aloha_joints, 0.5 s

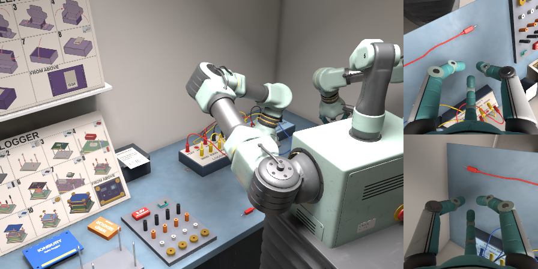R joints 106 50 -116 103 113 -109 6, 512 -392 110, 9 -41 -91, 16 91 -39, 25, tips 0 -21 147, 18 10 146, -18 10 147. L joints 107 2 -114 97 142 -106 51, 417 29 109, -7 37 -93, -32 87 37, 26, tips 0 21 147, 18 -10 146, -18 -10 146. Torso joints 368. Base. Camera -603 701 910, 78 -38 -49, -44 -90 0
[1.867, 0.028, -1.988, 1.695, 2.484, -1.847, 0.892, 0.18, 0.000, 0.021, 0.147, 0.018, -0.010, 0.146, -0.018, -0.010, 0.146, 1.848, 0.873, -2.028, 1.797, 1.964, -1.904, 0.102, 0.18, 0.000, -0.021, 0.147, 0.018, 0.010, 0.146, -0.018, 0.010, 0.147, 0.368, 0.000, 0.000, 0.000]

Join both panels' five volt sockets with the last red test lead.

[1.756, -0.198, -2.156, 1.634, 2.652, -1.997, 0.973, 0.18, 0.000, 0.021, 0.147, 0.019, -0.011, 0.147, -0.018, -0.010, 0.146, 1.762, 0.781, -2.218, 1.933, 1.845, -2.065, 0.211, 0.18, 0.000, -0.021, 0.146, 0.018, 0.010, 0.146, -0.018, 0.010, 0.147, 0.368, 0.000, 0.000, 0.000]
